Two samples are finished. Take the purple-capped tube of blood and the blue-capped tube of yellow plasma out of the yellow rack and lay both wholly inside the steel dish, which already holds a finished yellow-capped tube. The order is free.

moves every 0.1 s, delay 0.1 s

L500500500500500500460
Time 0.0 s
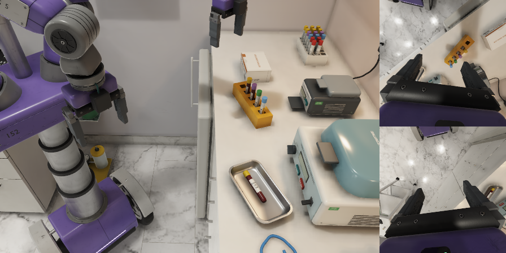C544 R451614366500600500574500568094e384522380 L527603451500600500574500568094e458524472

L506505503499501499460
L515513508496502497460
L522521512493503494500
L526526512490504491460
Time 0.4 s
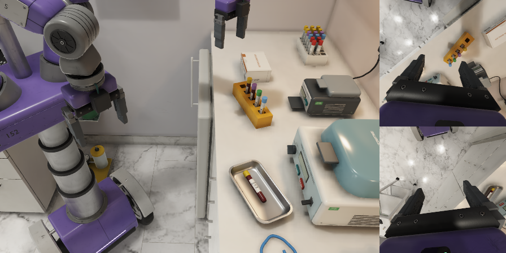C544 R450614366500600500574500568094e384522380 L531607453503600496575500566076e459525472

L528529513488505489469
L529531513487506489500
L529534512487506489500
L529537511487505490500
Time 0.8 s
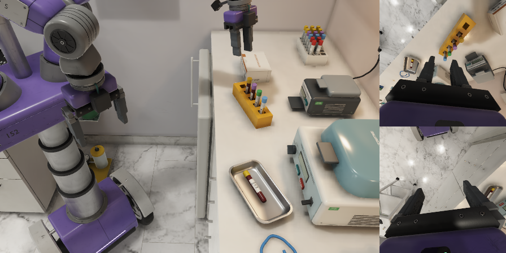C544 R450614366500600500574500568094e384522380 L543620458516596478580500560037e465531477

L526539509487505490500
L522540506486506490500
L516535503487505491500
L509528500490504493500
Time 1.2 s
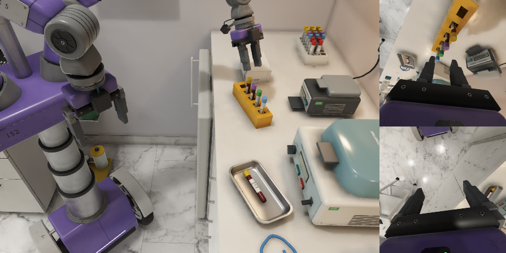C544 R451614366500600500574500568094e384522380 L553637462526587458585501553037e474544487

L504517498494502495500
L501507498497501498500
L500501499
hold
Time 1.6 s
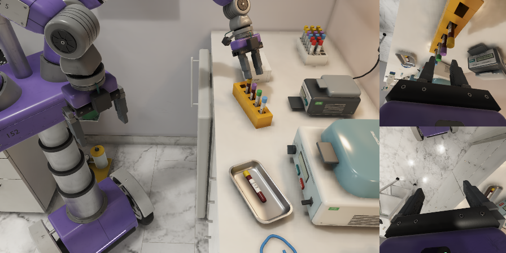C544 R451614367500600500574500568094e384522380 L555643461529582450586500550037e477552493

hold
L501506498
L502516496
L503522494
L504521494500500500487
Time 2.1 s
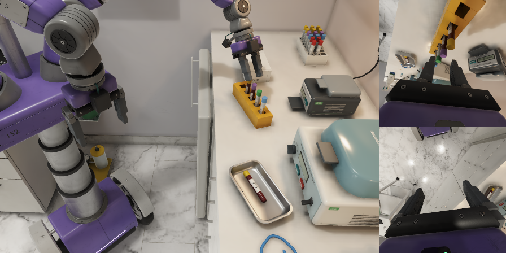C544 R450614366500600500574500568094e384522380 L555646460529582450586500550037e478554493

L503517495
L502513497
L501508498
hold
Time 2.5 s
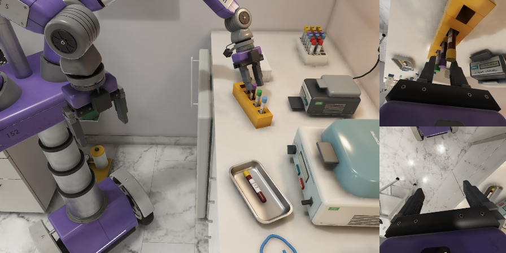C544 R451614367500600500574500568094e384522380 L557654458529582450586500550031e481560493

hold
L500499500500499500488
hold
hold
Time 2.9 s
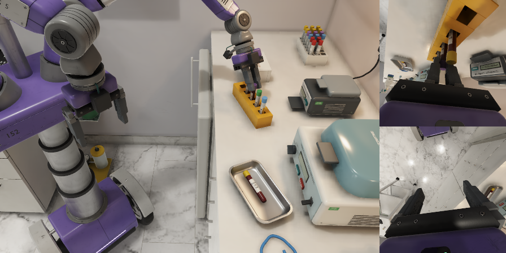C544 R451614366500600500574500568094e384522380 L557655458529582450586500551017e481561492

hold
L500498500500500500494
L500491500
L500482500
L500475500
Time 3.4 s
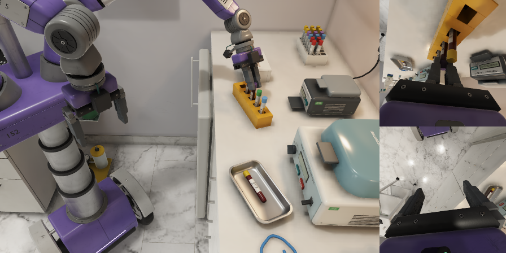C544 R451614367500600500574500568094e384522380 L557653458529582451586500551016e480559492

L500472500
L500474500
L500480500500501500500
L500489500
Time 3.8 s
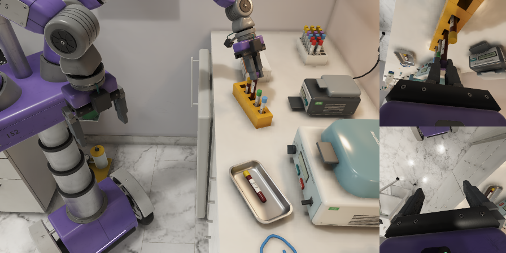C544 R450614366500600500574500568094e384522380 L557642458529582451586500551016e477552491

hold
hold
L499501499
L492501491501500500500
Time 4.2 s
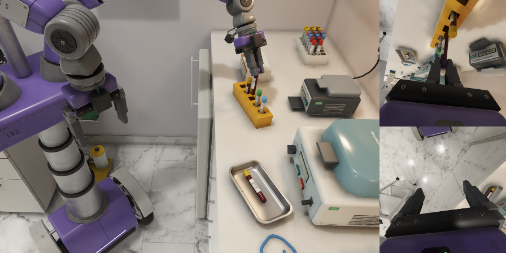C544 R451614367500600500574500568094e384522380 L557639458529582450586500550016e477551491

L484500482503500499500
L480501470508501497500
L481502462513501495500
L484503455514501495500
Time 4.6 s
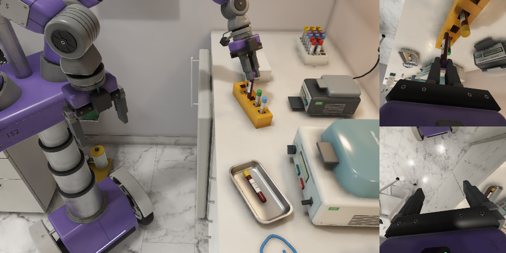C544 R450614367500600500574500568094e384522380 L551639451530584455587495550016e474545488

L487503452513501496500
L490504451512501496500
L492504451510501496500
L493504449509501496500
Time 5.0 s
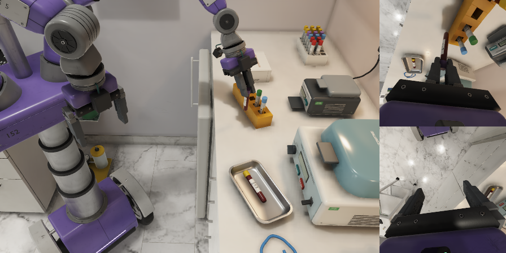C544 R451614367500600500574500568094e384522380 L545641431536589471587480546016e473538467

L495504449509501496500
L497504448509501496500
L497504448509501496500
L498505448508501495500
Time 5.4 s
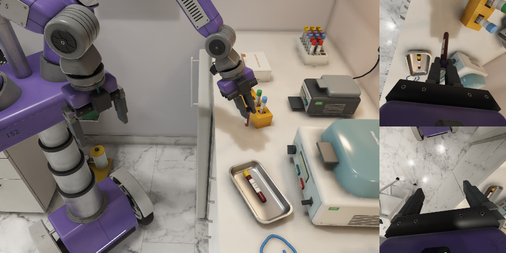C544 R451614366500600500574500568094e384522380 L543643409541589482586469541016e469538441

L499505449508501495500
L500507450509501496500
L501509450509501495500
L502511451510501494500
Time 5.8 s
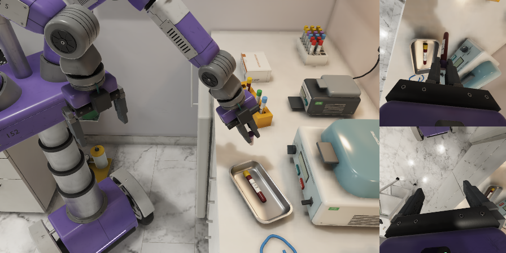C544 R450614367500600500574500568094e384522380 L542645387546588493584459535016e461548416

L503513454511501494500
L502514467510502494500
L501512481508502494500
L501506492
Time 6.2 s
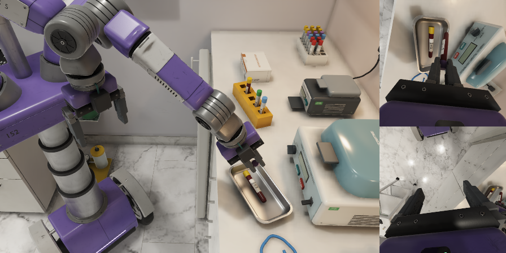C544 R451614366500600500574500568094e384522380 L542651369554584505580447527016e454567400

L501502498501500499500
hold
hold
L500509500
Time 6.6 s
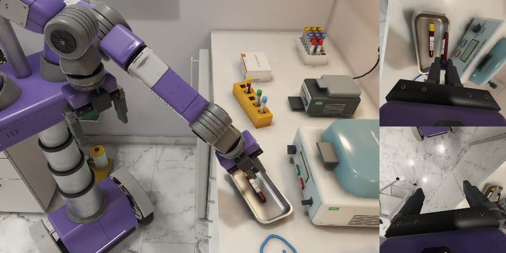C544 R450614367500600500574500568094e384522380 L543652367557582508579443524016e453571398

L500518499
L502521496
L504518492499501500500
L508515489497502499500
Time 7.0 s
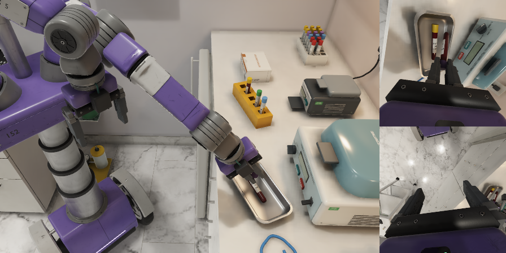C544 R451614367500600500574500568094e384522380 L543658366557582508579443524016e454576398

L512513487496503498500
L514515486495504498500
L516517486493504498500
L517517487492505498500
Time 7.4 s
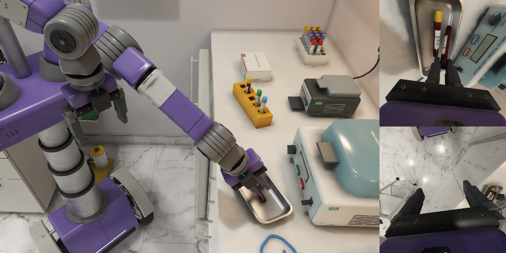C544 R450614367500600500574500568094e384522380 L547664360559581502578443524017e458585400

L516516487492506498500
L512513490492506498500
L509509493492505498510
L505505496494503498504
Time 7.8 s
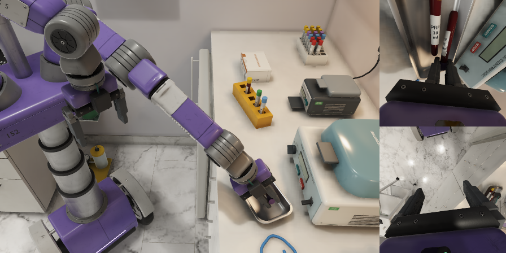C544 R451614367500600500574500568094e384522380 L554671355560579489579443524017e464595404

hold
L500500499
hold
hold
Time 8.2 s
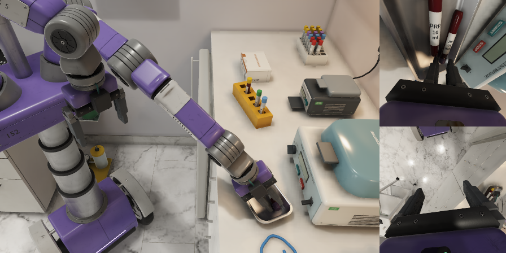C544 R451614367500600500574500568094e384522380 L555672354561577483578443524021e465595405

hold
hold
hold
L500490500
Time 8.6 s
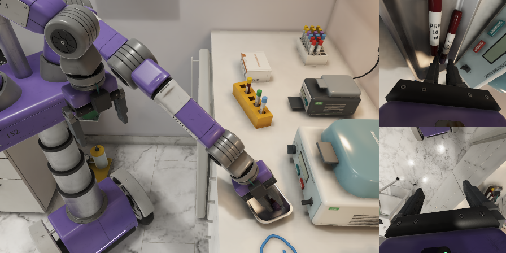C544 R451614367500600500574500568094e384522380 L555672354561577483578443525021e465595405

L500478500500500501517
L500464501499500502500
L500457506497499503500
L500456516495498506500
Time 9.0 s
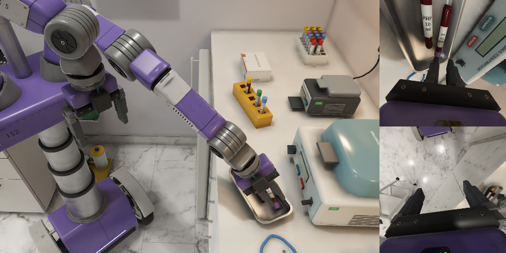C544 R451614366500600500574500568094e384522380 L555663354560578482579444525021e465586405

L501462529494498508500e508448522
L502470540493498508500
L502478547493498507500
L502485549494498507500
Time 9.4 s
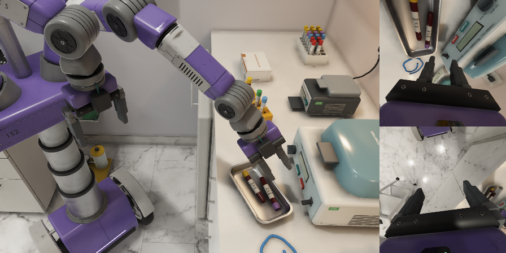C544 R450614366500600500574500568094e384522380 L555647366553581477583454532038e468564413

L503489550495498506500
L503492551495498506500
L503494552494498505500
L503497553494498505500
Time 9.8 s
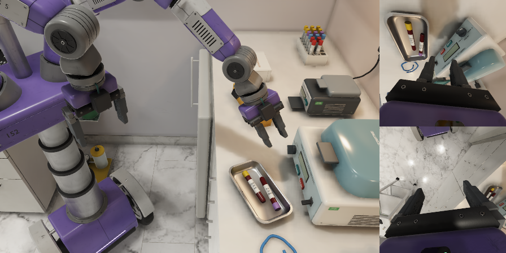C544 R451614366500600500574500568094e384522380 L557641387547584472586465538038e474551433

L503498552495498506500
L503500552495499506500
L503501552494499505500
L503503552494498505500
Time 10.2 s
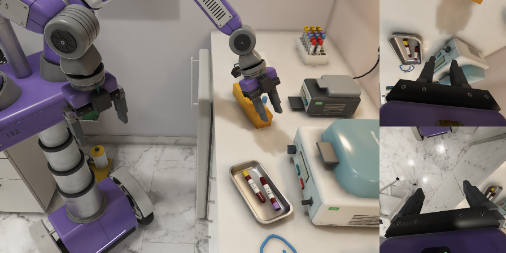C544 R451614367500600500574500568094e384522380 L558640410541585466587475542038e479547455

L503503551493498506500
L503504551492498507500
L503506549491497507500
L502506535491497507500
